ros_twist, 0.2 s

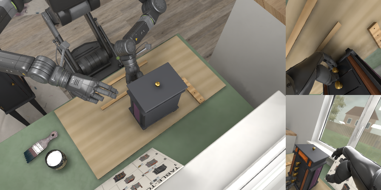R 619 -190 1088, 35 50 -79, 79 29 53, 60, tips 15 9 125, 24 84 125, 7 84 126, -10 40 66, -22 39 59. L 609 -12 849, 97 -19 -17, 16 -4 99, 20, tips 14 -28 125, 24 -64 126, 6 -63 125, -10 -43 56, -22 -42 52. Base. Camera 1002 -327 1887, -34 26 -90, 59 80 1

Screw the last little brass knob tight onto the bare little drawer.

right_twist: {linear: {x: -0.002, y: 0.001, z: 0.001}, angular: {x: 0.00, y: 0.00, z: 0.00}}
right_gripper: {position: 0.060}
right_thumb: {thumb_x: 0.000, thumb_y: 0.000, thumb_z: 0.000}
right_index: {index_x: 0.000, index_y: 0.000, index_z: 0.000}
right_middle: {middle_x: 0.000, middle_y: 0.000, middle_z: 0.000}
right_ring: {ring_x: 0.000, ring_y: 0.000, ring_z: 0.000}
right_little: {little_x: 0.000, little_y: 0.000, little_z: 0.000}
left_twist: {linear: {x: -0.004, y: -0.003, z: -0.002}, angular: {x: -1.97, y: 0.13, z: -0.01}}
left_gripper: {position: 0.020}
left_thumb: {thumb_x: 0.003, thumb_y: -0.006, thumb_z: 0.000}
left_index: {index_x: 0.000, index_y: 0.000, index_z: 0.000}
left_middle: {middle_x: 0.000, middle_y: 0.000, middle_z: 0.000}
left_ring: {ring_x: 0.000, ring_y: 0.000, ring_z: 0.000}
left_little: {little_x: 0.002, little_y: 0.005, little_z: 0.003}
cmd_vel: {linear: {x: 0.000, y: 0.000}, angular: {z: 0.00}}
